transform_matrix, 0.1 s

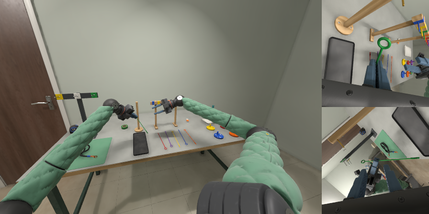R 661 -626 245, 64 69 -35, -55 9 -83, 36. L 738 -504 213, 1 -79 -61, -55 -51 66, 3. Camera 121 -80 544, 62 -71 -33, -75 -66 0
right matrix: 0.540 -0.550 0.637 0.661 -0.719 0.092 0.689 -0.626 -0.437 -0.830 -0.346 0.245; gripper: 0.036
left matrix: 0.833 -0.552 0.014 0.738 -0.327 -0.513 -0.794 -0.504 0.446 0.657 -0.608 0.213; gripper: 0.003

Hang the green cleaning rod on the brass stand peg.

right matrix: 0.540 -0.550 0.637 0.661 -0.719 0.092 0.689 -0.628 -0.438 -0.830 -0.346 0.245
left matrix: 0.769 -0.623 0.144 0.749 -0.309 -0.559 -0.769 -0.517 0.560 0.547 -0.622 0.215; gripper: 0.000
